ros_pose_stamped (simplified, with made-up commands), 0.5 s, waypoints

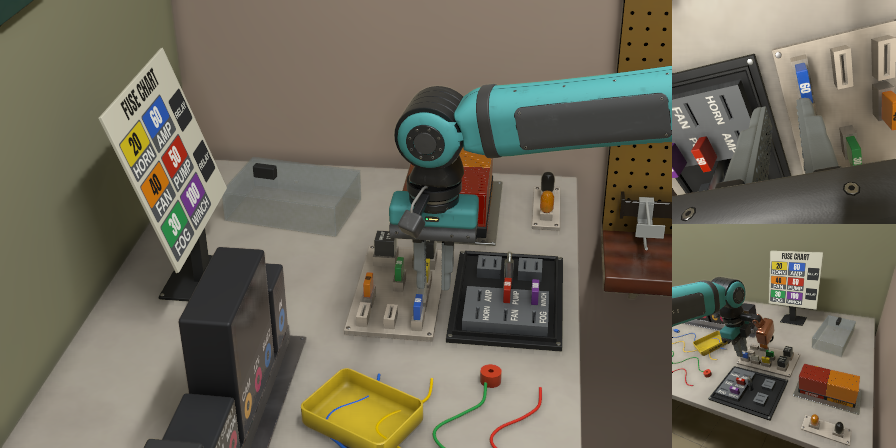R 593 -17 78, 0 0 -100, 99 12 0, 22. Base. Camera 334 1137 864, 28 -81 -51, -95 -30 -4
pose: {position: {x: 0.5932, y: -0.0165, z: 0.0776}, orientation: {x: 0.665, y: 0.747, z: -0.001, w: 0.001}}
gripper: {position: 0.0219}
base: {forward: 0.0000, left: 0.0000, turn_left: 0.000}

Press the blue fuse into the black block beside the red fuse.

pose: {position: {x: 0.6118, y: -0.0046, z: 0.0679}, orientation: {x: 0.665, y: 0.747, z: 0.001, w: 0.001}}
